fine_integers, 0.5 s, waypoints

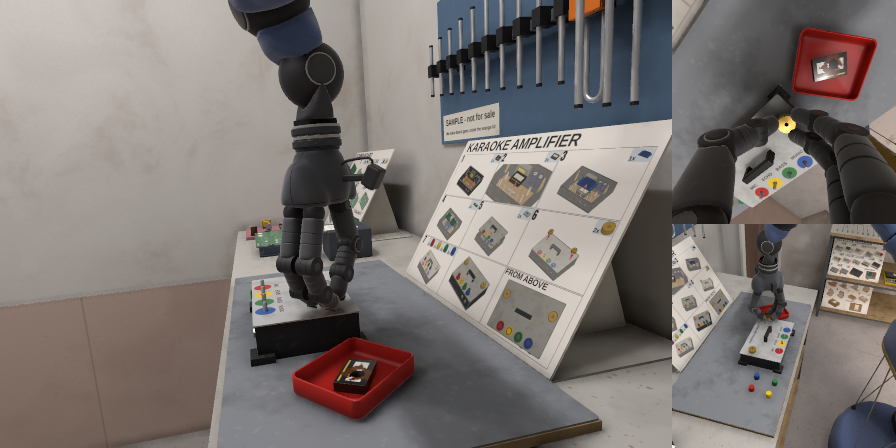R 637 -150 87, 0 0 -100, -89 -46 0, 13, tips 0 -18 176, 15 18 177, -15 17 177. Base. Camera 419 -614 252, 45 88 -16, 88 -46 -7
63695,-14984,8652,-26843,16278,-49,1296,0,-1808,17572,1517,1782,17708,-1517,1694,17740,0,0,0

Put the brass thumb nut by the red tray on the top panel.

63709,-15319,8625,-16217,26888,-17,0,0,-1132,17301,1517,1338,17560,-1517,1181,17551,5,7,-1
